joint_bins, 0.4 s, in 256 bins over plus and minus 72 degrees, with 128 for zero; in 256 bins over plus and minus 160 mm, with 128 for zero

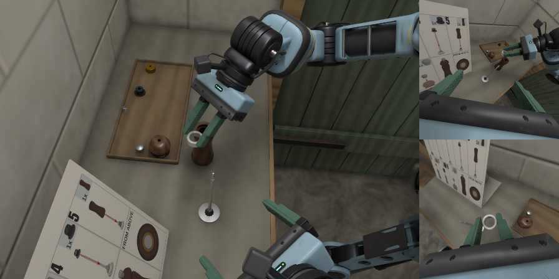R joints 54 38 -31 122 -125 80 3, 501 -147 202, 45 49 -75, 73 -68 0, 31. L joints 47 27 -22 141 -127 86 23, 413 81 280, 47 -68 -56, -68 -68 25, 110. Torso joints 450. Base. Camera 462 279 766, 2 -60 -80, -99 -9 5

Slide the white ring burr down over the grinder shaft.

124 128 124 143 127 131 133 53 128 128 128 128 128 128 128 255 128 128 128 128
